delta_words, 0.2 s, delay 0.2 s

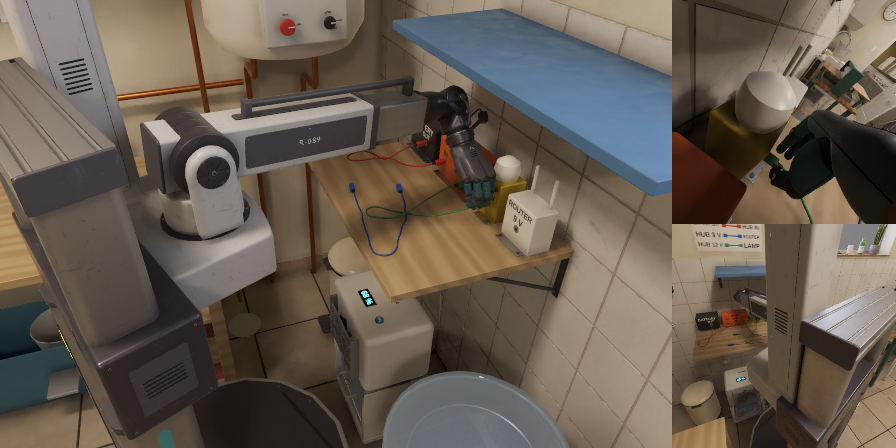R 322 662 1017, 10 99 4, 39 0 -92, 21, tips 15 30 122, 21 66 123, 4 66 123, -12 66 120, -27 67 108. Base. Camera 722, -1 58 81, 100 2 0

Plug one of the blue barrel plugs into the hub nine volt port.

R left 59 up 17 near 19 close 1t500500500i500499500m500499500r500500500l500499500 B500500500
